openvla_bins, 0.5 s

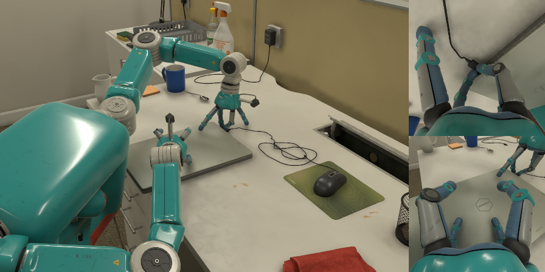R -86 24 1207, 1 -15 99, 72 69 10, 93, tips 0 -53 123, 53 0 123, 0 53 123, -53 0 123. L 65 -30 1386, -11 89 44, 45 45 -78, 3, tips 0 8 121, 87 0 116, 0 -9 122, -87 0 116. Camera 674, -2 -87 -49

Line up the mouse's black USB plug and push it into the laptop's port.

128 128 128 128 128 128 237 128 128 128 128 128 128 128 128 128 128 128 128 142 125 136 128 123 125 26 128 130 129 131 128 126 128 124 130 125 128 126
